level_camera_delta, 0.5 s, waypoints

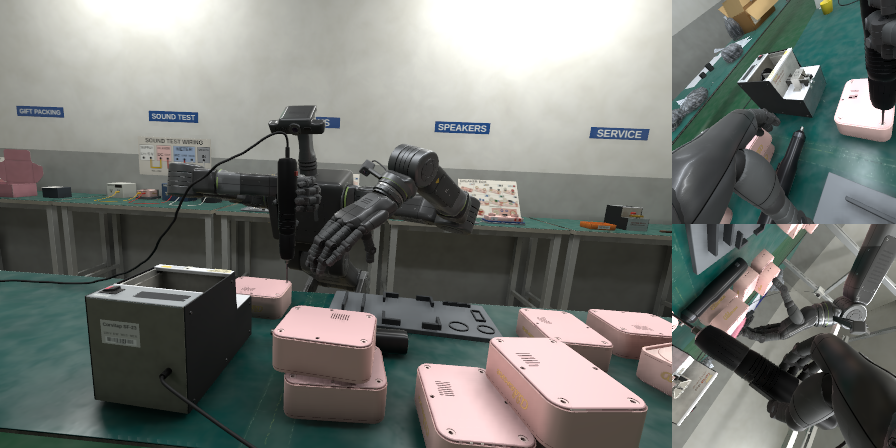R -100 81 682, -40 4 -92, 92 2 -40, 37, tips 15 22 124, 20 74 125, 4 75 125, -13 74 121, -27 71 110. L 20 169 564, -16 98 8, 79 8 61, 96, tips 15 22 118, 21 -115 119, 4 -116 120, -13 -116 117, -29 -113 96. Base. Camera 303, 1 17 98, 100 -5 0

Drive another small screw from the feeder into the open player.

R500505499500500500486t501538485i500477494m501490497r501495499l500499500 L500500500t500499500i500501500m500500500r500500500l500499499 B500500500
